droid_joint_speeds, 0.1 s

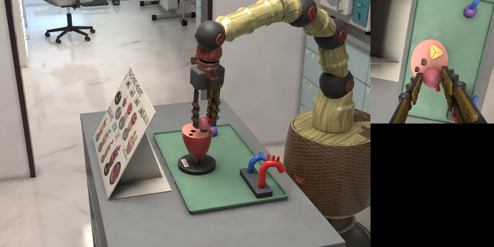R joints -5 21 27 47 -7 87 -75, 717 22 182, -3 -13 -99, -99 17 1, 41. Torso joints 25. Base. Camera 1688 1173 870, -56 -71 -42, -79 62 -1

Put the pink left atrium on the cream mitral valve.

[0.00, 0.00, 0.01, 0.01, 0.00, -0.02, 0.00, 0.75, 0.000, 0.000, 0.000, 0.00]
